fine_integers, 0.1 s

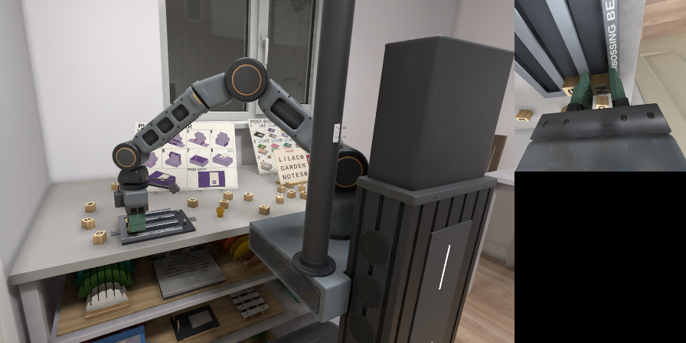R 304 469 780, 0 2 -100, -100 -1 0, 28. Base. Camera -453 525 1119, 85 -47 -26, -48 -88 3
30423,46877,78036,-22228,22023,156,2826,0,0,0

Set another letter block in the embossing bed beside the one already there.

30536,46922,77468,-22234,22030,150,2311,1,0,-4
